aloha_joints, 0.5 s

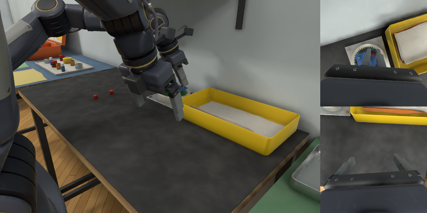R joints 20 2 41 121 -36 47 -146, 402 -165 921, 38 3 -92, 9 -100 0, 110. L joints -6 60 41 58 -60 64 -159, 664 -24 891, 38 -18 -90, -42 -91 0, 14. Torso joints 388. Base. Camera 60 -515 1144, 64 65 -41, 71 -71 -1
[-0.099, 1.045, 0.723, 1.005, -1.050, 1.108, -2.775, 0.13, 0.354, 0.038, 0.717, 2.119, -0.622, 0.813, -2.546, 1.00, 0.388, 0.000, 0.000, 0.000]

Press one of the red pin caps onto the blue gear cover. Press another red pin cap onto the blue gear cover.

[-0.101, 1.046, 0.716, 1.011, -1.057, 1.103, -2.770, 0.00, 0.354, 0.039, 0.717, 2.118, -0.623, 0.813, -2.546, 1.00, 0.388, 0.000, 0.000, 0.000]
